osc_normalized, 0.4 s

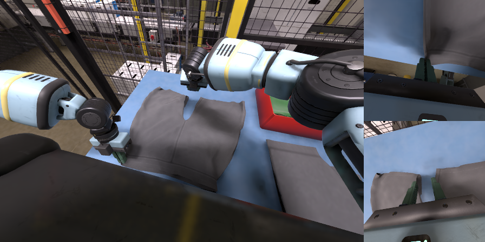R 662 82 109, 49 7 -87, 9 -100 -3, 35. L 273 276 38, -29 -15 -94, 13 -99 11, 3. Base. Head 14 54. Camera 185 18 498, 56 14 -81, 25 -97 0

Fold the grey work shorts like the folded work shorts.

[0.000, 0.000, 0.000, 0.000, 0.000, 0.000, 0.37, 0.003, -0.187, -0.003, 0.000, 0.000, 0.000, 0.92, 0.000, 0.189, 0.000, 0.000, 0.000]
